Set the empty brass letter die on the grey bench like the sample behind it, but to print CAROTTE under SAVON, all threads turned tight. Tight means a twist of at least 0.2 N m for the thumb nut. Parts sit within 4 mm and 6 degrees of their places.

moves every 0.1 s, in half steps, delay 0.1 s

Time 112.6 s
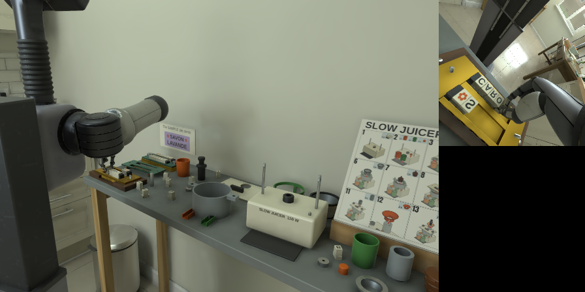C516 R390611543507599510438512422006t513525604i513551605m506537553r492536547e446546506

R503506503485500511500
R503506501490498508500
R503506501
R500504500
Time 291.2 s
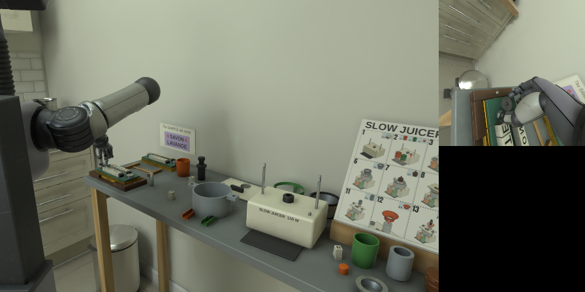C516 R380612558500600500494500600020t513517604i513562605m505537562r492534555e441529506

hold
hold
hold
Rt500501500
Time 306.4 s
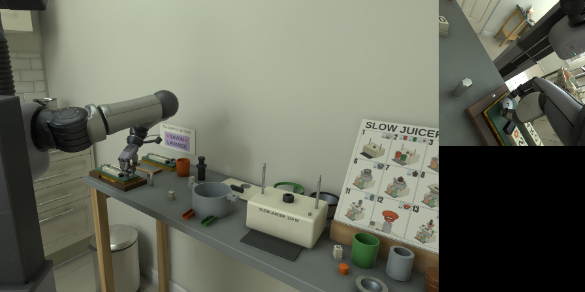C516 R415612530500600499459500409011t509523604i513555605m505537553r492536547e456538496

Rt511521493i502482493
Rt501502500i500498500
Rt500499500i500501500
Rt501497500i500502500
R497500499t501496500i500503500
Rt502493500i500506500m500500502r500499502
Rt502495500i499507499m500500505r500499504
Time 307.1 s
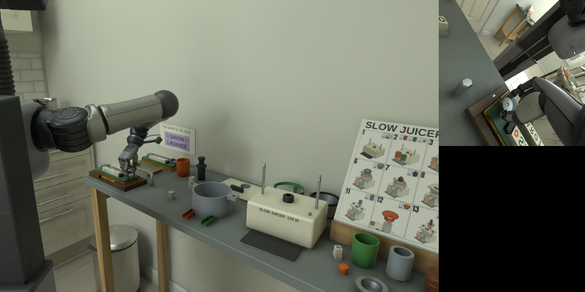C516 R415612530500600500458500409016t509519604i514558606m505537553r492536547e456538496

Rt502498500i499503499r500499505
Rt502500500m500500505r500499505
Ri500499500m500500504r500499504
Rt501501500m500499504r500500503
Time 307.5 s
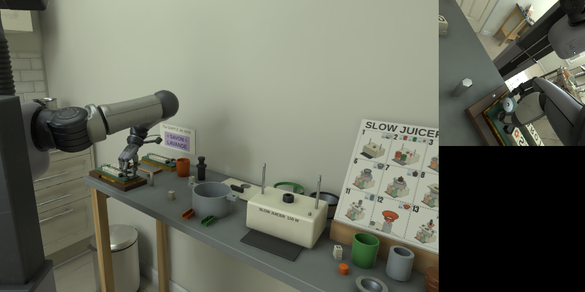C516 R415612530500600500458500409022t512516604i513563605m505537559r492534553e456538496

hold
hold
R497478499t501495500i500505500r500500501
R497454499
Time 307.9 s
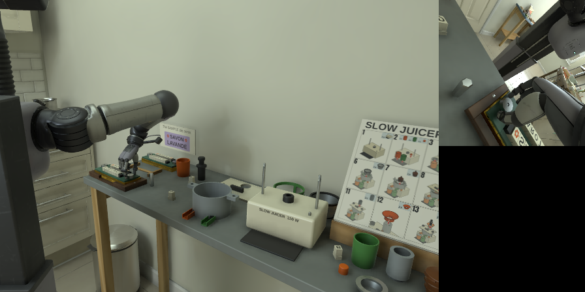C516 R415611530500600499458499409021t512516604i513563605m505536562r492534555e456538495

R497426499t500495500
R497412499i500502500
R497418499t500499500
R497436499
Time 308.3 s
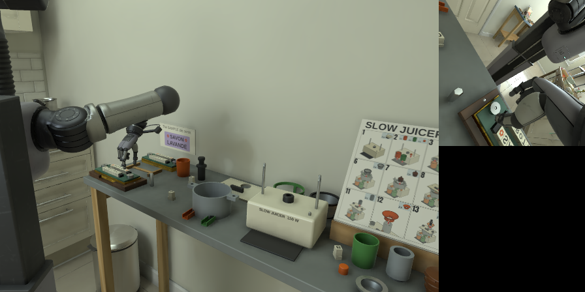C516 R415598530500600500458500409028t513511604i513567605m505536562r492534556e457533492

R499464498
hold
hold
R498498501
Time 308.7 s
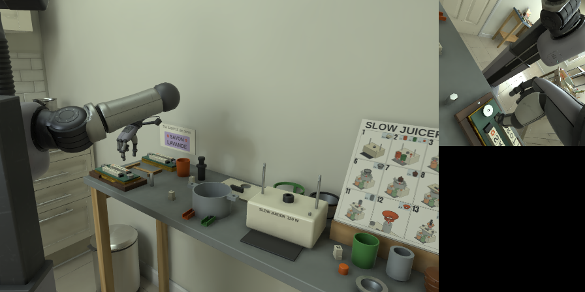C516 R415593530500600500458500409028t513511604i513567605m505536562r492534556e458532491

hold
hold
hold
hold
hold
